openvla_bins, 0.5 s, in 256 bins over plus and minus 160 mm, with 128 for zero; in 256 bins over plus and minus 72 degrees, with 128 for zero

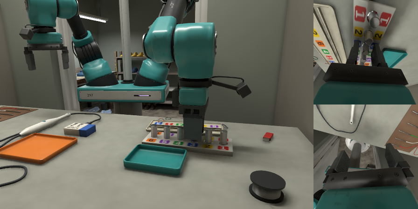R -356 -128 716, 2 97 25, -98 6 -17, 94. L 85 59 491, 2 97 25, -29 24 -92, 34. Camera 217, -2 -97 -25

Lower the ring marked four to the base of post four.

128 128 128 128 128 128 255 116 85 165 128 136 130 92
